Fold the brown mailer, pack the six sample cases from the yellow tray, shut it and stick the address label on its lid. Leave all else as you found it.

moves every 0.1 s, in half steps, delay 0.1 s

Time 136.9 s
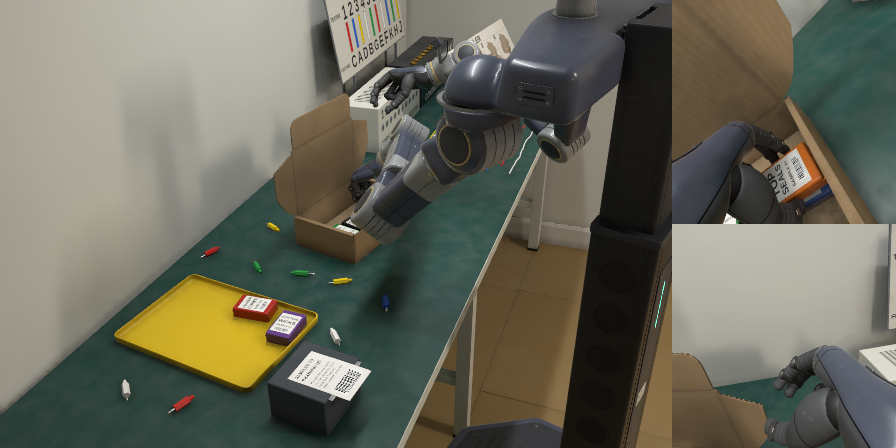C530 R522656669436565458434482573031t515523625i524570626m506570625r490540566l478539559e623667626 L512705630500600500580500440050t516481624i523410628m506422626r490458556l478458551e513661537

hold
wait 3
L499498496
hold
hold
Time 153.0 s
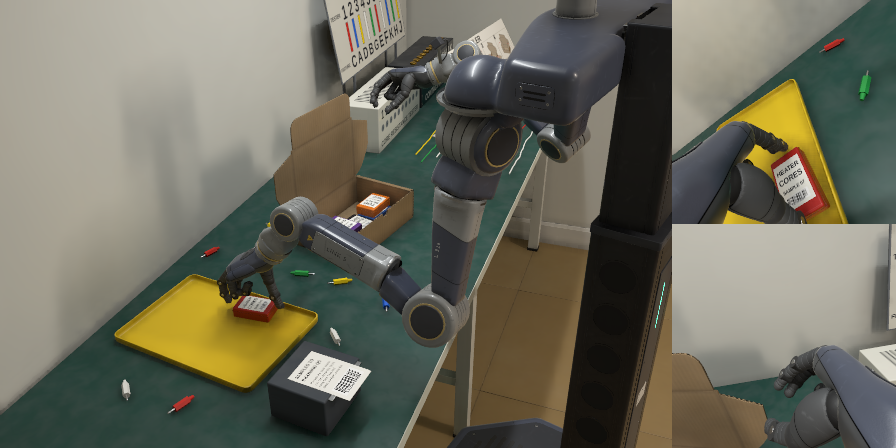C530 R522656669436565458434482573031t515523625i524570626m506570625r490540566l478539559e623667626 L448707538501600500594499465089t515506624i523405627m507399625r490460566l479461559e532680484

L502514499i501491498m500505500
Lt500504499m500505500
Lm500505500
Lm500505500
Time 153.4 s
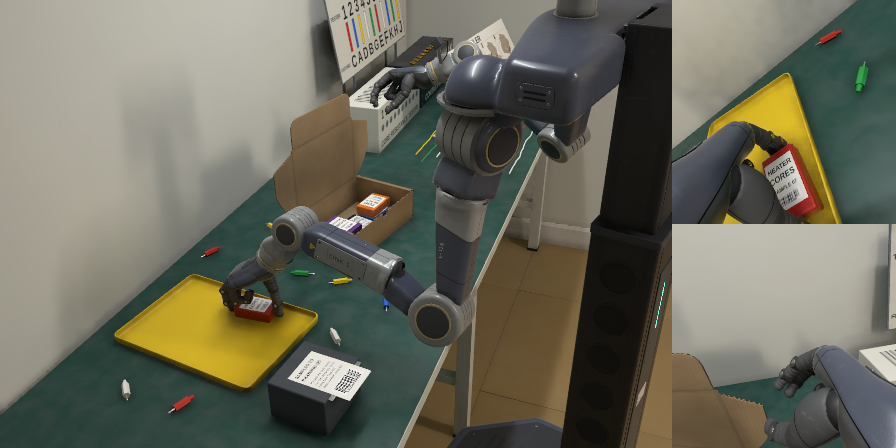C530 R522656669436565458434482573031t515523625i524570626m506570625r490540566l478539559e623667626 L448711538501600500594499465089t515506624i524399626m506406625r490460566l479461559e534680484

Lm500505500
Lm500505500
Lm500505500
Lm500505500
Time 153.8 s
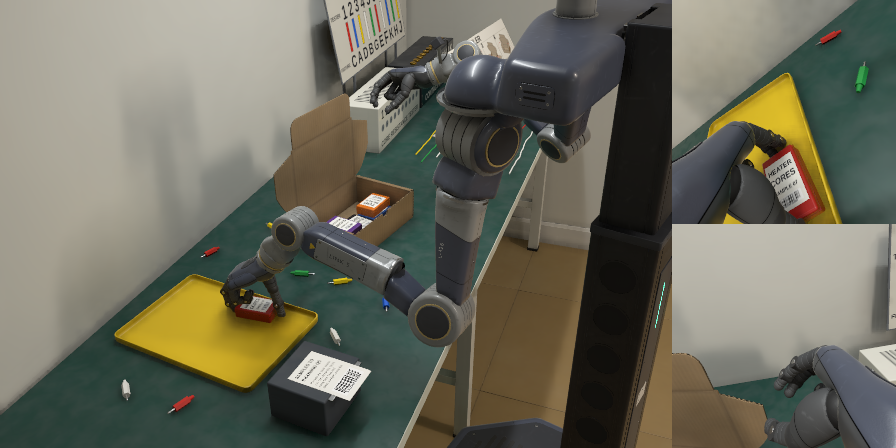C530 R522656669436565458434482573031t515523625i524570626m506570625r490540566l478539559e623667626 L448711538501600500594499465089t515508624i524398626m506411625r490460566l479461559e534680484

Lm500505500
Lt500499501m500501500
Lt500490502i500502500m500503499r500500499l500500499
Lt500481503i499506502m500506499r500500497l501500498
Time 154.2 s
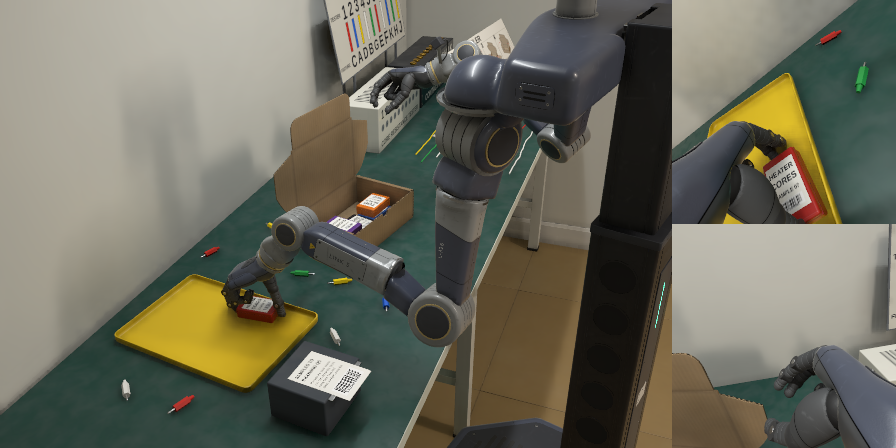C530 R522656669436565458434482573031t515523625i524570626m506570625r490540566l478539559e623667626 L448711538501600500594499465087t515508624i524398626m506415626r490460566l479461559e534680484

Lt500477503i499508502m500510498l501500497
Lt500482502m500513498r500500497
Lt499486501m500515497r500500497l501500497
Li500502500m500517497r500500497
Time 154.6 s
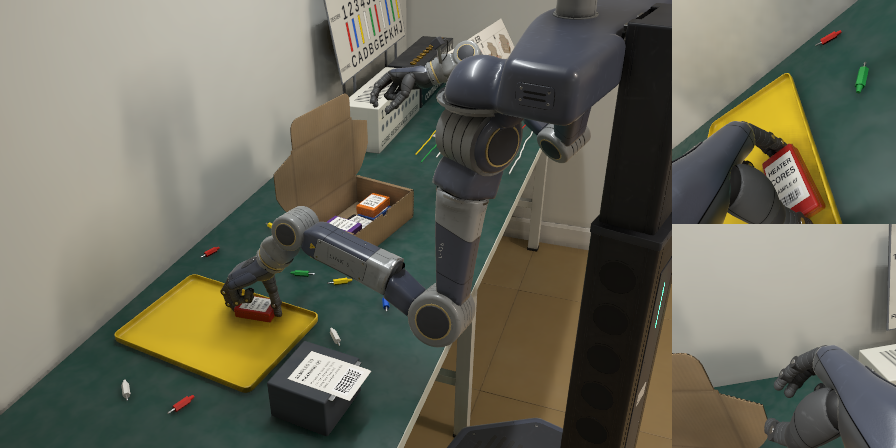C530 R522656669436565458434482573031t515523625i524570626m506570625r490540566l478539559e623667626 L448711538500600500594499465077t516500626i523406628m506412625r490460562l479461557e534680484

L502494499r500500497l500499498
L500474497t499486501r500500497l500500498
L503450500e473490484
L513432515i500501500r500499498l500499498e464488486
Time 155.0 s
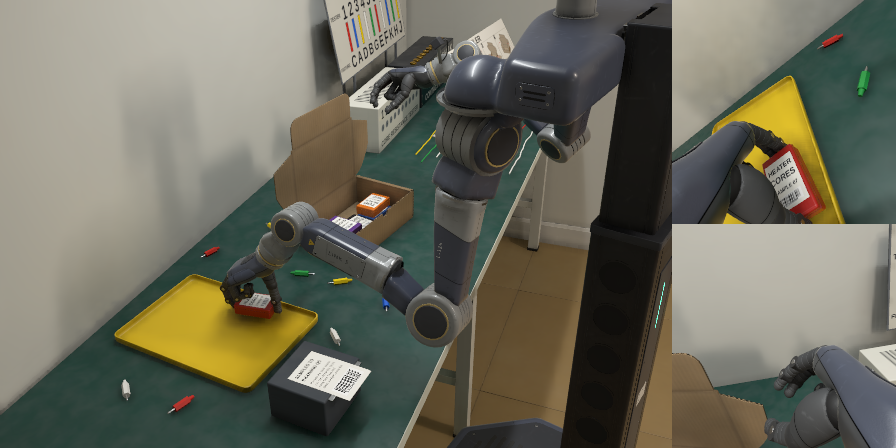C530 R522656669436565458434482573031t515523625i524570626m506570625r490540566l478539559e623667626 L448707538501600500594499465076t516501626i523408628m507412625r491460559l479461554e533680484

L528428534500504500500e461488495
L546444555500508500500e466492503
L559462570500508500500t498485501r499499499l500499499e474494512
L564470579500508500500e469494519
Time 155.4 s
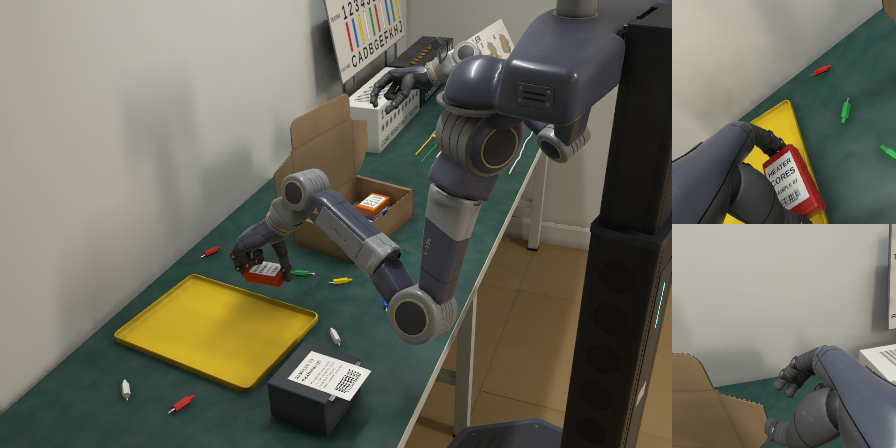C530 R522656669436565458434482573031t515523625i524570626m506570625r490540566l478539559e623667626 L455694547500600500592500461075t516501626i523409628m507412625r491459557l479460552e525678483

L564472582500508500500e463490525
L564476582500510500500t499486501r500499499l500499499e458488528
L563480581500510500500e455486534
L561486582500508500500e455484542
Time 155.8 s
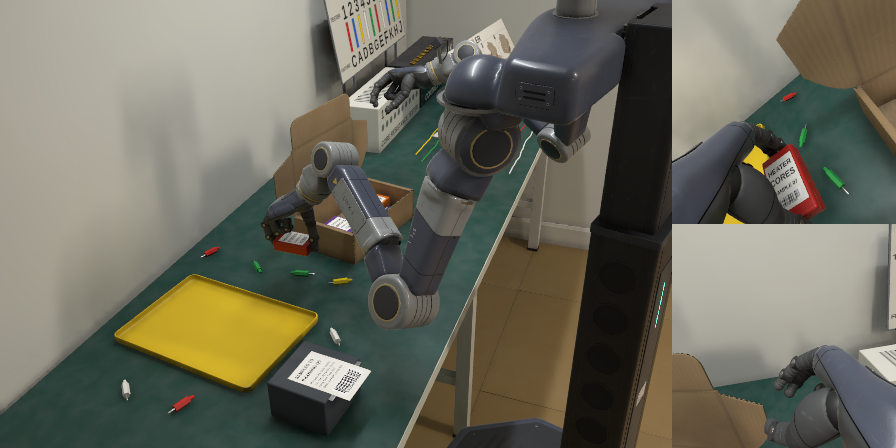C530 R522656669436565458434482573031t515523625i524570626m506570625r490540566l478539559e623667626 L471688568500600499589500455075t515501625i523409628m507412625r490458556l478458551e516675490

L560492586502508499500e457482551
L558496587502510499500
L558498587500510500500
L558500587500510500500
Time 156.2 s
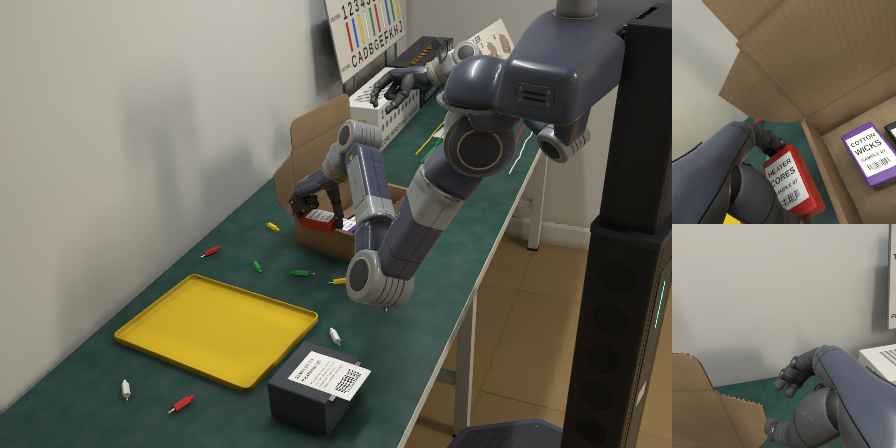C530 R522656669436565458434482573031t515523625i524570626m506570625r490540566l478539559e623667626 L483687585500600499586500449075t515501625i523409628m507412625r490458556l478458551e509672499

L558500587502510499500
L557500589502510499500e482470574
L555504584503508500500e488470572
L546524574503508500500
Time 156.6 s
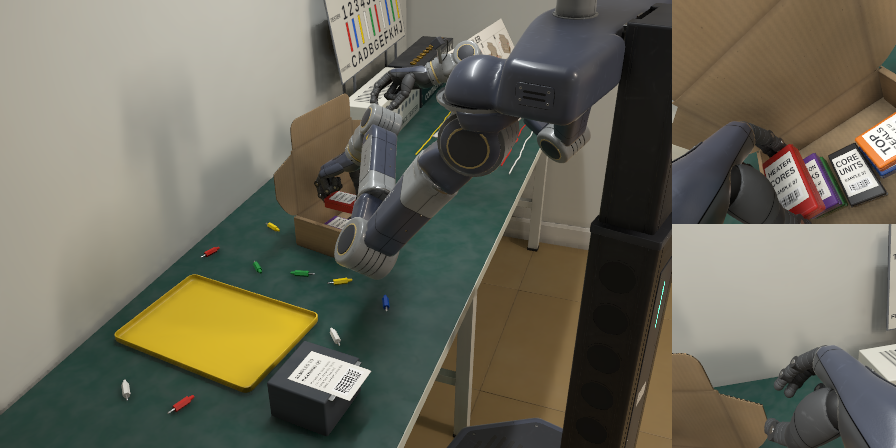C530 R522656669436565458434482573031t515523625i524570626m506570625r490540566l478539559e623667626 L496687605500600499582499443075t515501625i523409628m507412625r490458556l478458551e505667516

L539550559
L521564533500504500500
L505566509
L497552497503500500500
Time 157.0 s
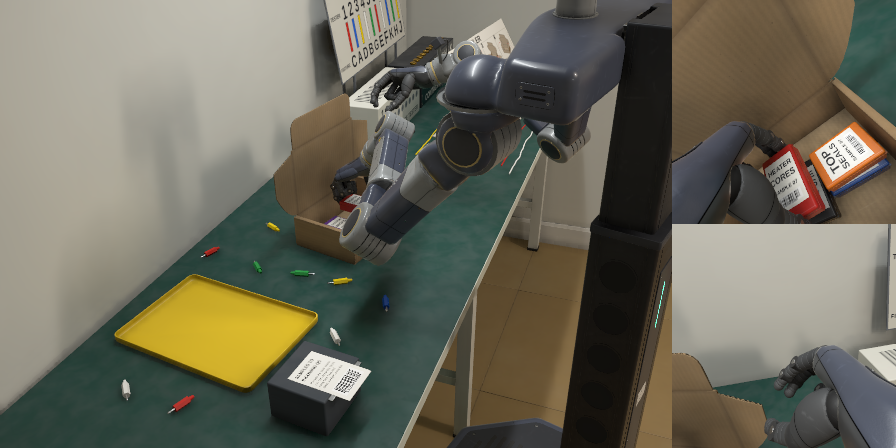C530 R522657669436565458434482573031t515523625i524570626m506570625r490540566l478539559e623667626 L503699616500600499580499440075t515501625i523409628m507413625r490458556l478458551e507665525

L498534494
L497516497
hold
hold
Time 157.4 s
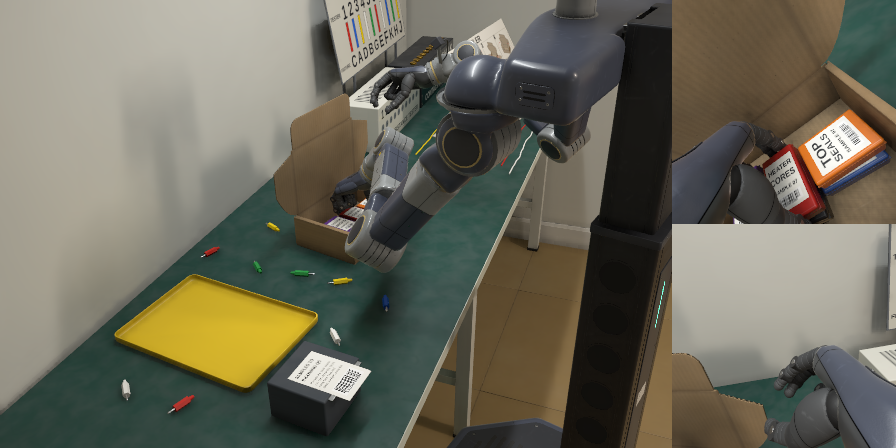C530 R522656669436565458434482573031t515523625i524570626m506570625r490540566l478539559e623667626 L502705616500600500580500440075t515501625i523409628m507413625r490458556l478458551e509667523

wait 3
L499498496
hold
hold
Lm499516498r500499500
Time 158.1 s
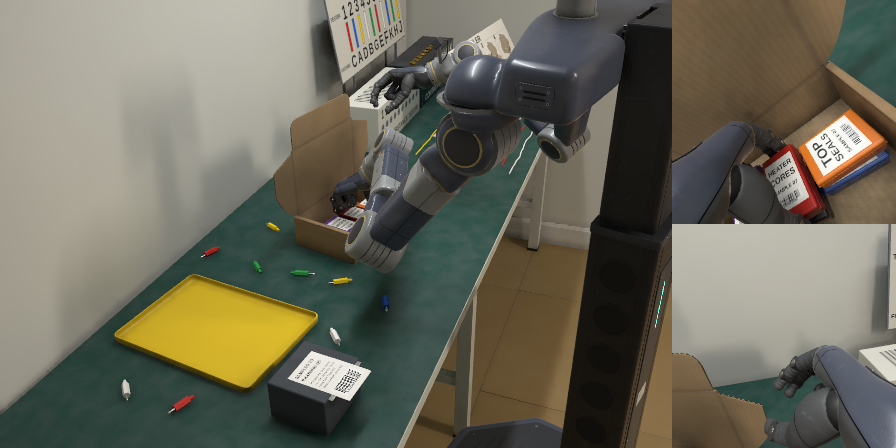C530 R522656669436565458434482573031t515523625i524570626m506570625r490540566l478539559e623667626 L502705616500600500580500440075t515501625i523409628m507413625r490458556l478458551e509668523

L500498497
hold
Lt499493501m500508499
L500496497t500499500m501500500r500501500
Lt500501500i500498500m501498500
